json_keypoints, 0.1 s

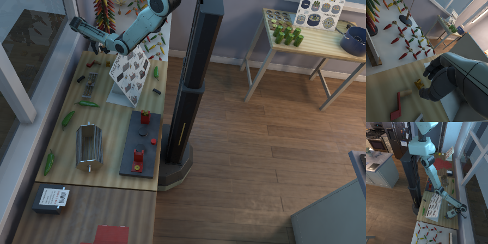R 471 -322 117, 0 7 -100, -87 -50 -3, 40, tips 19 27 149, 30 86 150, 8 86 149, -13 48 80. Base. Camera 62 1051 1352, -10 -57 -81, -99 -3 15
{"arm": {"points": [471.0, -330.2, 236.2, 496.5, -306.7, 117.5, 444.5, -336.5, 115.6], "thumb": [19.2, 26.7, 149.0], "index": [30.3, 85.5, 149.6], "middle": [8.1, 86.1, 149.5], "ring": [-13.3, 48.3, 79.6]}, "base": [0.0, 0.0, 0.000]}

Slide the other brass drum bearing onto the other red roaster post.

{"arm": {"points": [444.1, -325.5, 202.8, 469.8, -312.2, 82.5, 412.1, -329.3, 83.3], "index": [30.3, 85.4, 149.6], "middle": [8.1, 86.0, 149.5], "ring": [-13.3, 48.3, 79.7]}}
